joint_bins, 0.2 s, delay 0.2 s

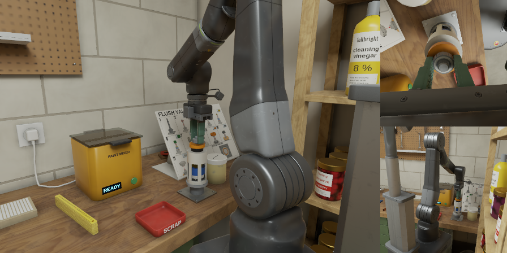R joints -6 17 101 0 62 89, 435 -27 203, 0 0 -100, -99 -12 0, 30. Torso joints 516. Base. Camera -262 316 417, 89 -40 -21, -41 -91 0

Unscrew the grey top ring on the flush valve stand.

129 128 128 130 127 34 50 128 128 128 128
